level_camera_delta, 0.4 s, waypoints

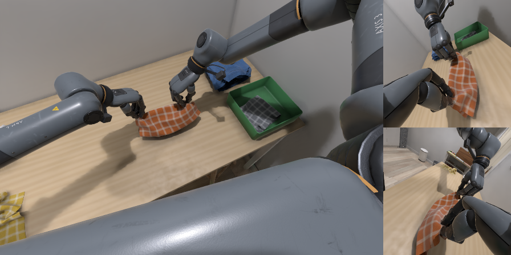R -28 537 383, 4 100 -7, -94 1 -35, 0, tips 16 35 124, 24 51 125, 6 50 125, -13 48 121. L -194 534 326, 4 100 -9, -65 -4 -76, 0, tips 16 -42 123, 24 -56 124, 6 -46 123, -13 -48 121. Base. Camera 661, 0 89 46, 100 0 0

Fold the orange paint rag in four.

R490531527502500501500t504530487i499483493m500490495r500500500 L491532527503500501500t504475488i499515494m500503498r500499500 B500500500
